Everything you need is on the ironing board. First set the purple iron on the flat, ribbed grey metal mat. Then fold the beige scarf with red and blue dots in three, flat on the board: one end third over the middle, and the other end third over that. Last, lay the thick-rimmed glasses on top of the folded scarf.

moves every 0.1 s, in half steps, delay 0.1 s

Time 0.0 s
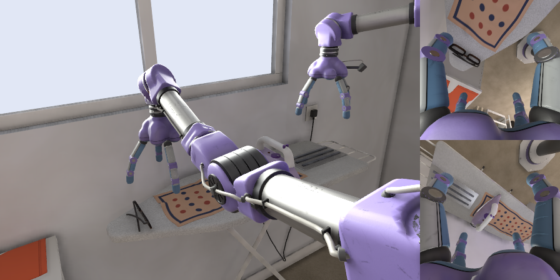C521 R602574518500600500406500465195t500390679i609500679m500609679r391500679 L461602457500600500594500535196t500610679i610500679m500390679r390500679

hold
L487502489
L466506474502498501500
L442510458502496501500
L427510447501496503500
L420510443501496503500
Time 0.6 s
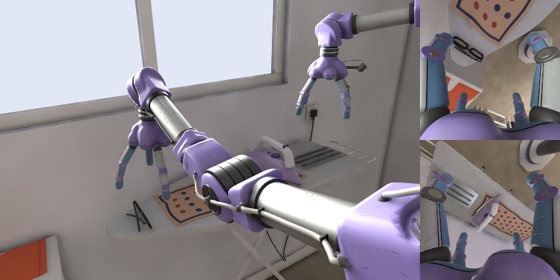C521 R601574518500600500406500465195t500390679i609500679m500609679r391500679 L453603451499600501593501537196t500610679i610500679m500390679r390500679

L419514440502496501500
L419512440501494503500
L419512440501494503500
L420512443501496503500
L419512440501496503500
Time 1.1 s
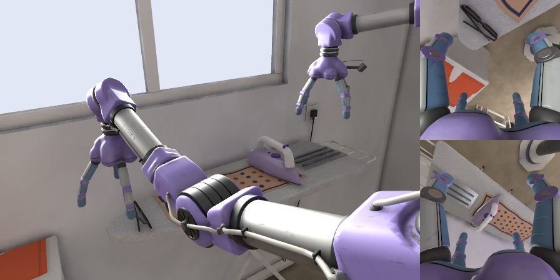C521 R602574518500600500406500465195t500390679i609500679m500609679r391500679 L431606435497600503591501541196t500610679i610500679m500390679r390500679

L418512440501496503500
L419512440501496503500
L418512442501494503500
L422512443503494503500
L434508451
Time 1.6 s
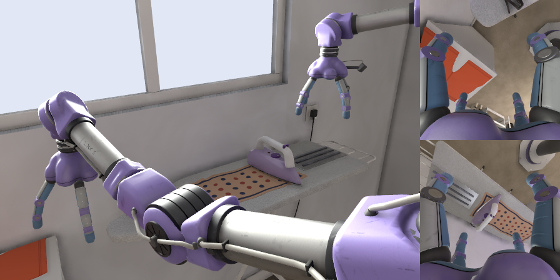C521 R601574518500600500406500465195t500390679i609500679m500609679r391500679 L409610419496600503590502545196t500610679i610500679m500390679r390500679

L452506466501498503500
L475504481
L490502493
hold
hold
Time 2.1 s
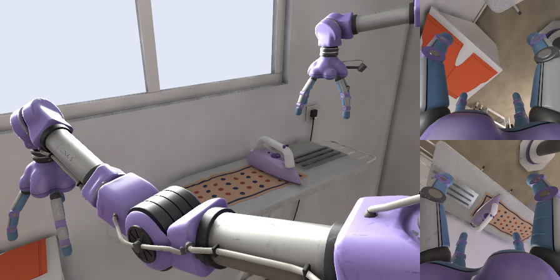C521 R601574518500600500406500465195t500390679i609500679m500609679r391500679 L400611413495600505589502546196t500610679i610500679m500390679r390500679

hold
hold
R496500499
R492502498501498503500
R486504498501498504500
R482506496501496504500
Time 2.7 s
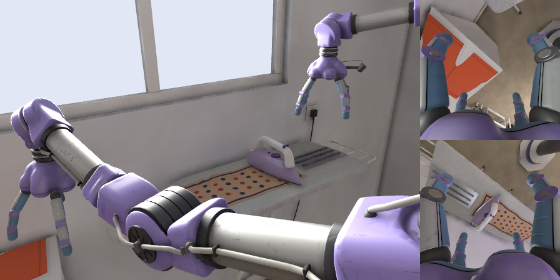C521 R601574518499600500406500465195t500390679i609500679m500609679r391500679 L400611413495600504589503546196t500610679i610500679m500390679r390500679

R477506495502496507500
R470508490501496509500
R466510489501494511500
R460510487503494511500
R454510485502494513500
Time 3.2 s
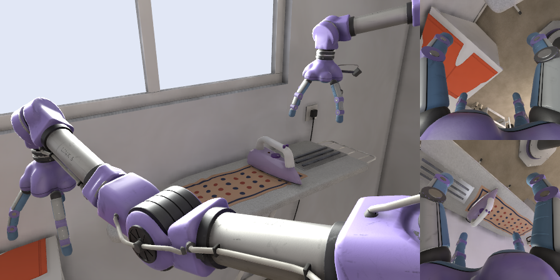C521 R594576516493600501408494461195t500390679i609500679m500609679r391500679 L400611413495600504589503546196t500610679i610500679m500390679r390500679

R449512481501494515500
R445512480503494518500
R442512477502496520500
R439512474500496521500
R435510473500496521500
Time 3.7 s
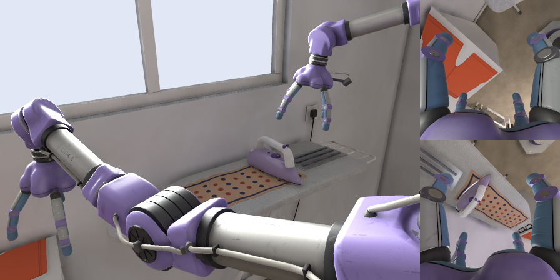C521 R579579511479598502412483456195t500390679i609500679m500609679r391500679 L400611413495600504589503546196t500610679i610500679m500390679r390500679

R433510472501498523500
R432508470500500525500
R433508468500502525500
R431508465498504525500
R433506466498504527500
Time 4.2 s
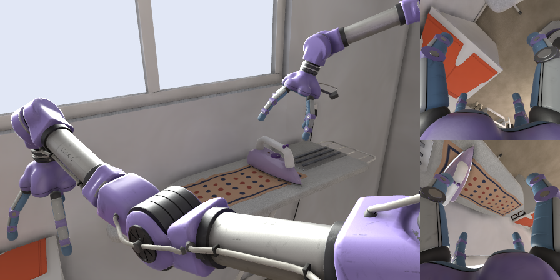C521 R561582503461592502417466455195t500390679i609500679m500609679r391500679 L400611413495600504589503546196t500610679i610500679m500390679r390500679

R435504466498506527500
R438504470498510527500
R442502471498512527500
R445502474498512527500
R451502476496514524500
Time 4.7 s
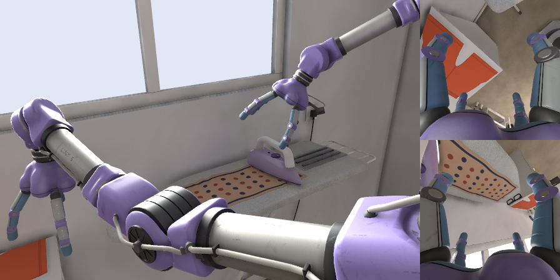C521 R543583495442581505424448462195t500390679i609500679m500609679r391500679 L400611413495600504589503546196t500610679i610500679m500390679r390500679

R456502480497516522500
R463502484499518523500
R468504488500520521500
R473504491498520518500
R481506494499520516500
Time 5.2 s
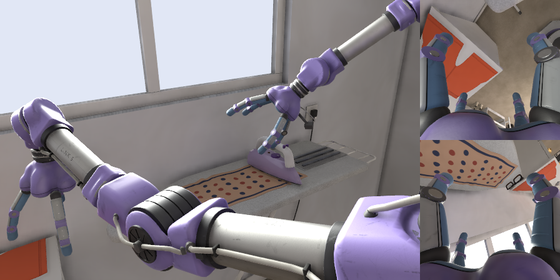C521 R532583490428568514431433474195t500390679i609500679m500609679r391500679 L400611413495600504589503546196t500610679i610500679m500390679r390500679

R488508498501520515500
R494508500502522513500
R497508501503522511500
R503510503503520511500
R507510504503520509500
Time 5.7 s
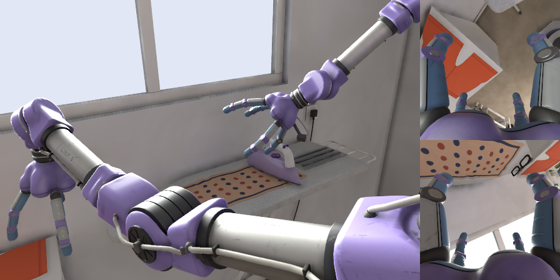C521 R529584490424559529436424487195t500390679i609500679m500609679r391500679 L400611413495600504589503546196t500610679i610500679m500390679r390500679

R511508506502520507500
R513508504503518503500
R517508507505518504500
R517508506505516504500
R515508505506516502500
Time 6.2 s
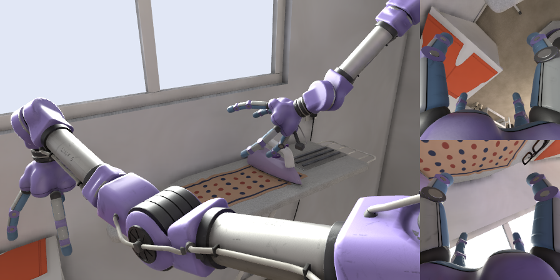C521 R532587493427553544439421496195t500390679i609500679m500609679r391500679 L400611413495600504589503546196t500610679i610500679m500390679r390500679

R515508505504514501500
R516506503504512499500
R518504504504510499500
R514504502504508501500
R510504501502508501500
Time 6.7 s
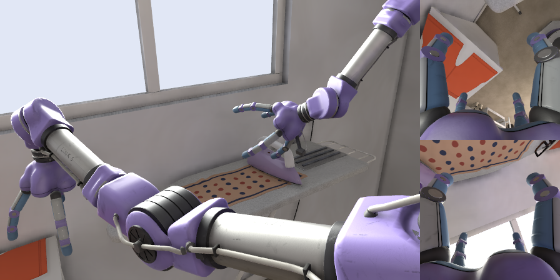C521 R537588494433550554440420500195t500390679i609500679m500609679r391500679 L400611413495600504589503546196t500610679i610500679m500390679r390500679

R508502502
R504500501503502499500
R504500501502502501500
R500500500
hold
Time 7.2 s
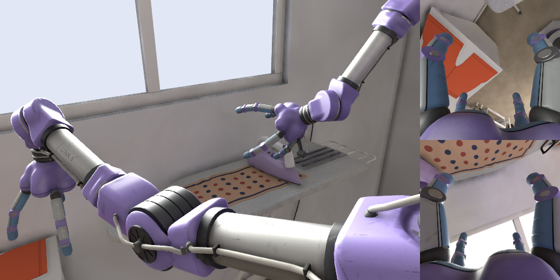C521 R538589495435549558440420501195t500390679i609500679m500609679r391500679 L400611413495600504589503546196t500610679i610500679m500390679r390500679

hold
hold
E492497
E470489
E439477
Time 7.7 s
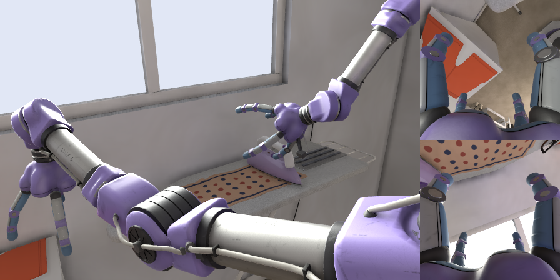C521 R538589495435549558440420501195t500390679i609500679m500609679r391500679 L400611413495600504589503546196t500610679i610500679m500390679r390500679

E406464
E380454
E367449
E368449
E383455
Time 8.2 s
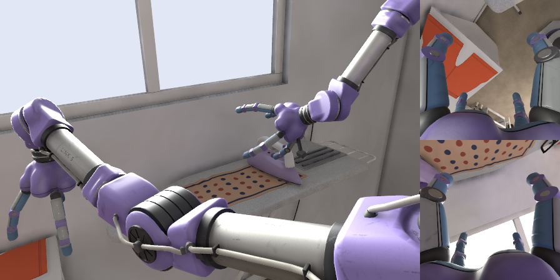C521 R538589495435549558440420501195t500390679i609500679m500609679r391500679 L400611413495600504589503546196t500610679i610500679m500390679r390500679

E411466
E446480
hold
hold
hold
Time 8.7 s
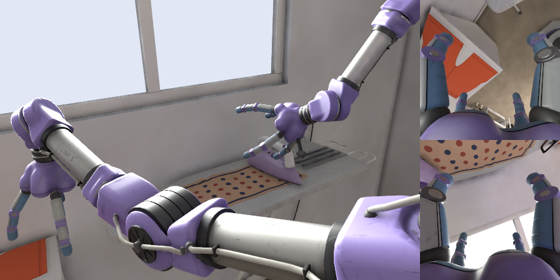C521 R538589495435549558440420501195t500390679i609500679m500609679r391500679 L400611413495600504589503546196t500610679i610500679m500390679r390500679

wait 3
E502502
E516518
E539545
E559568
E563573
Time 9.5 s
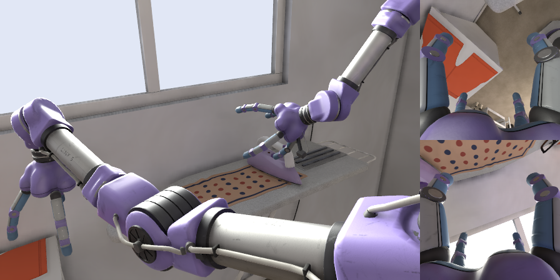C521 R538589495435549558440420501195t500390679i609500679m500609679r391500679 L400611413495600504589503546196t500610679i610500679m500390679r390500679

E548556
hold
hold
hold
hold
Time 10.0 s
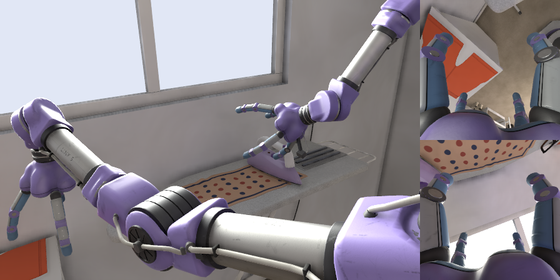C521 R538589495435549558440420501195t500390679i609500679m500609679r391500679 L400611413495600504589503546196t500610679i610500679m500390679r390500679

hold
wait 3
R501498504
R504494509502502499500
R508488514503504501500
R509484518503506503500
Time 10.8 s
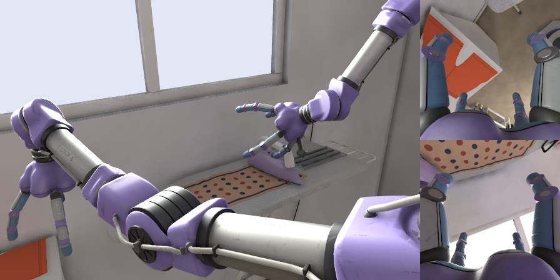C521 R539588495435549558440420501195t500390679i609500679m500609679r391500679 L400611413495600504589503546196t500610679i610500679m500390679r390500679

R511482524503508503500
R514478527505508502500
R518476530505510502500
R523476532504510500500
R524478534504512500500
